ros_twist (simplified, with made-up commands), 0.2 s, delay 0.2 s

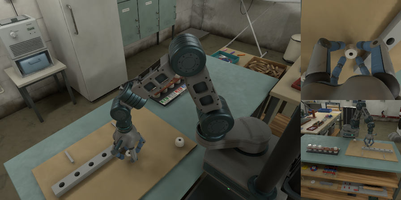R 408 348 51, 0 0 -100, 94 -33 0, 49, tips 0 -34 157, 34 0 157, 0 34 157, -34 0 157. Base. Camera -38 634 771, 56 -53 -64, -72 -69 -4

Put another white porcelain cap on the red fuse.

twist: {linear: {x: 0.000, y: 0.000, z: 0.000}, angular: {x: 0.00, y: 0.00, z: 0.00}}
gripper: {position: 0.042}
thumb: {thumb_x: 0.000, thumb_y: 0.020, thumb_z: 0.000}
index: {index_x: -0.017, index_y: 0.000, index_z: -0.001}
middle: {middle_x: 0.000, middle_y: -0.019, middle_z: 0.000}
ring: {ring_x: 0.023, ring_y: 0.000, ring_z: 0.000}
cmd_vel: {linear: {x: 0.000, y: 0.000}, angular: {z: 0.00}}
